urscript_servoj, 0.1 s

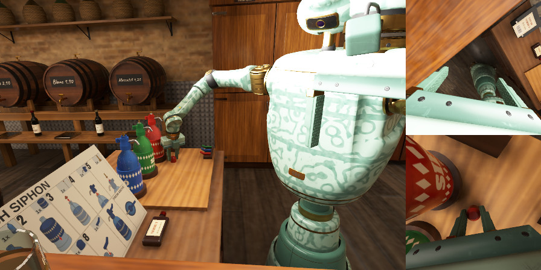R joints 84 91 -113 96 -125 68 89, 307 -594 42, -1 -18 -98, -100 8 0, 29. L joints 134 48 -109 94 157 -122 85, 464 282 409, 0 0 -100, 0 -100 0, 110. Torso joints 368. Base. Camera 775 401 531, -52 -79 -33, -83 56 -4
servoj([1.4657, 1.5927, -1.9799, 1.6824, -2.1752, 1.1799, 1.5534]) # right
rq_move(188) # right
servoj([2.3356, 0.8450, -1.9040, 1.6430, 2.7440, -2.1313, 1.4922]) # left
rq_move(0) # left
set_torso([0.368])
set_base([0.000, 0.000, 0.0000])

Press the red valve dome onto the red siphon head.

rq_move(255) # right
